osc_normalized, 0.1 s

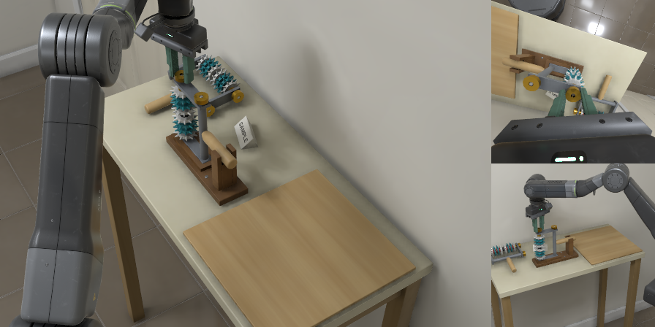R 676 290 199, 0 0 -100, 0 100 0, 28. Camera -207 -527 1102, 58 43 -70, 59 -80 0

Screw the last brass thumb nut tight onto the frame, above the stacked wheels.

[0.004, 0.005, -0.001, -0.001, -0.001, -0.324, 0.67]
